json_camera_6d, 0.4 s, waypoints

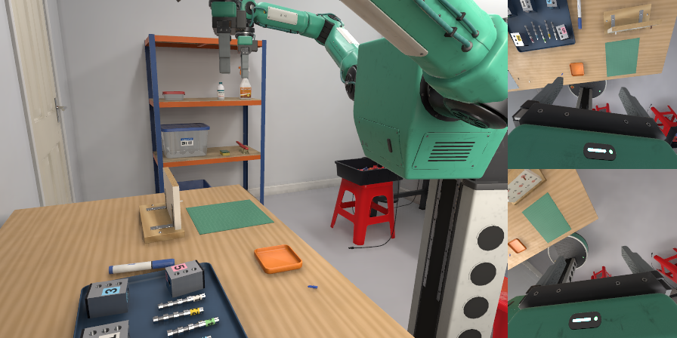R -33 -332 1166, -1 97 26, -6 -26 96, 110. L -62 -220 721, -1 96 26, -7 -26 96, 110. Base. Camera 406, 1 -96 -26
{"right": {"position": [-0.033, -0.332, 1.166], "rotation": [-0.998, 0.011, -0.063, -0.064, -0.262, 0.963], "gripper": 0.110}, "left": {"position": [-0.062, -0.220, 0.721], "rotation": [-0.998, 0.011, -0.064, -0.065, -0.262, 0.963], "gripper": 0.110}, "base": [0.000, 0.000, 0.000]}

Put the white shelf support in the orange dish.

{"right": {"position": [-0.034, -0.331, 1.166], "rotation": [-0.998, 0.011, -0.063, -0.064, -0.263, 0.963], "gripper": 0.110}, "left": {"position": [-0.063, -0.219, 0.721], "rotation": [-0.998, 0.011, -0.064, -0.065, -0.263, 0.963], "gripper": 0.110}, "base": [-0.006, -0.110, 0.058]}
